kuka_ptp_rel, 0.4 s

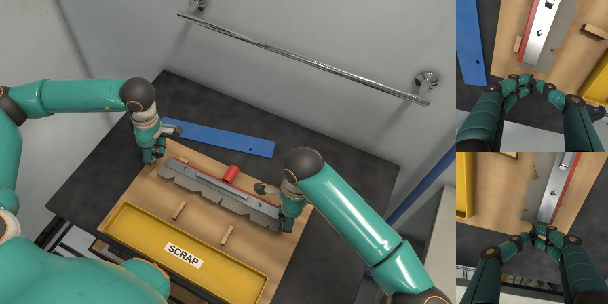R joints 87 62 -56 113 88 -97 49, 455 -174 85, 0 0 -100, 94 34 0, 5, tips 0 -12 145, 12 11 147, -12 10 146. L joints 83 65 -53 114 -92 98 -97, 451 197 83, 0 0 -100, -96 -30 0, 6, tips 0 14 145, 12 -9 146, -12 -9 146. Torso joints 431. Base. Camera 81 -226 916, 47 26 -84, 48 -87 0

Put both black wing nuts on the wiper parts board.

R: PTP_REL {A1 -4.54, A2 1.85, A3 -1.62, A4 1.11, A5 -3.61, A6 3.82, A7 9.38}
R: GRIP(0.0)
L: PTP_REL {A1 -4.77, A2 1.85, A3 -1.43, A4 1.13, A5 -3.73, A6 -3.97, A7 -11.18}
L: GRIP(0.0)
